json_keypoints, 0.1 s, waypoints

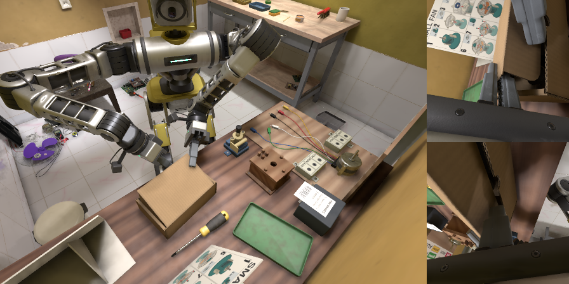R 433 -109 90, 13 55 -83, -78 -46 -42, 0. L 449 -44 101, 90 -32 -30, -38 -20 -90, 4. Base. Camera 864 -108 647, -65 20 -73, 28 96 2
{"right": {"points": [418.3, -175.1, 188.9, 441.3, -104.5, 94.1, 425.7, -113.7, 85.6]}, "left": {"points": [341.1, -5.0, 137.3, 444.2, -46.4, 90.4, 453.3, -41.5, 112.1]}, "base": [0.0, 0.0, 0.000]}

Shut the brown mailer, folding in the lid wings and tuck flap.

{"right": {"points": [417.0, -175.5, 179.1, 440.2, -105.3, 84.1, 424.5, -114.5, 75.6]}, "left": {"points": [336.1, -6.3, 126.6, 442.0, -48.1, 87.4, 448.4, -44.6, 106.0]}}
